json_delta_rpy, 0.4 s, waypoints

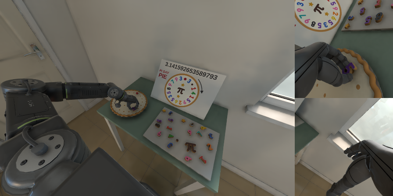R 522 -318 328, 0 0 -100, 100 0 0, 81, tips 13 -10 103, 18 89 104, 3 90 105, -11 90 102, -24 88 86. L 435 377 62, 0 1 -100, -84 54 1, 16, tips 13 -25 104, 20 -53 105, 5 -54 105, -8 -34 50, -18 -34 45. Base. Camera 121 47 583, 59 41 -69, 57 -82 0

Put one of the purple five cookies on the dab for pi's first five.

{"right": {"position": {"x": -0.3, "y": 0.0, "z": 0.1}}, "left": {"position": {"x": 0.1, "y": -0.5, "z": -8.7}, "rotation": {"roll": -0.1, "pitch": -0.1, "yaw": 0.5}, "grip": 0.02, "thumb": {"thumb_x": 0.9, "thumb_y": -6.2, "thumb_z": -1.6}, "index": {"index_x": 0.3, "index_y": 3.5, "index_z": -0.5}, "middle": {"middle_x": -0.2, "middle_y": 2.4, "middle_z": -1.0}, "ring": {"ring_x": -0.1, "ring_y": -0.1, "ring_z": -0.1}, "little": {"little_x": 0.2, "little_y": 0.0, "little_z": -0.1}}, "base": {"forward": -0.1, "left": 0.1, "turn_left": 0.0}}
